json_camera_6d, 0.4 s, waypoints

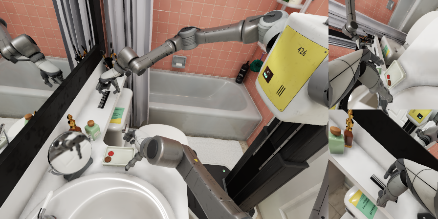R -298 -85 921, -11 75 65, -97 5 -22, 25, tips 15 22 122, 17 80 124, 7 47 80, -11 44 71. L -127 164 642, -62 59 51, 9 70 -70, 99, tips 9 8 134, 24 -105 137, 7 -110 136, -11 -110 131. Camera 660, 11 -73 -67
{"right": {"position": [-0.298, -0.085, 0.921], "rotation": [0.202, 0.655, -0.729, -0.973, 0.050, -0.225], "gripper": 0.025, "thumb": [0.015, 0.022, 0.122], "index": [0.017, 0.080, 0.124], "middle": [0.007, 0.047, 0.080], "ring": [-0.011, 0.044, 0.071]}, "left": {"position": [-0.127, 0.164, 0.642], "rotation": [0.776, 0.391, 0.494, 0.094, 0.704, -0.704], "gripper": 0.099, "thumb": [0.009, 0.008, 0.134], "index": [0.024, -0.105, 0.137], "middle": [0.007, -0.110, 0.136], "ring": [-0.011, -0.110, 0.131]}}

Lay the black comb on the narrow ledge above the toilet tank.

{"right": {"position": [-0.263, -0.102, 0.903], "rotation": [0.374, 0.627, -0.683, -0.923, 0.176, -0.343], "gripper": 0.025, "thumb": [0.015, 0.022, 0.122], "index": [0.017, 0.079, 0.124], "middle": [0.007, 0.047, 0.080], "ring": [-0.011, 0.043, 0.071]}, "left": {"position": [-0.089, 0.163, 0.598], "rotation": [0.780, 0.389, 0.491, 0.093, 0.703, -0.705], "gripper": 0.099, "thumb": [0.009, 0.008, 0.134], "index": [0.025, -0.109, 0.136], "middle": [0.007, -0.110, 0.136], "ring": [-0.011, -0.110, 0.131]}}
